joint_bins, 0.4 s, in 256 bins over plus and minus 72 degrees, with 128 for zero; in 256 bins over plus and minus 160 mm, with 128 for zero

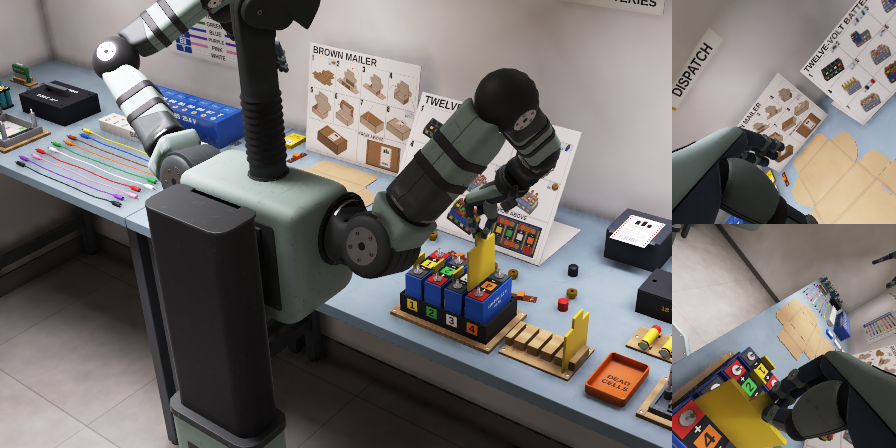R joints 160 29 -5 120 -16 -43 -94, 389 -203 213, 0 2 -100, 0 100 2, 0, tips 13 31 104, 20 44 106, 5 45 105, -8 36 47. L joints 170 60 50 103 84 -19 -53, 434 359 400, 0 0 -100, -100 0 0, 81, tips 13 10 103, 18 -89 104, 3 -89 105, -11 -90 102. Torso joints 740. Base. Camera -886 -959 1087, 65 57 -50, 63 -77 -6

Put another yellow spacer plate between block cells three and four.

127 131 126 129 126 130 124 0 128 128 128 128 128 128 128 128 128 128 128 128 128 128 128 128 128 128 128 255 128 128 128 128 128 128 128 128 128 128 128 128 128 128 128 128
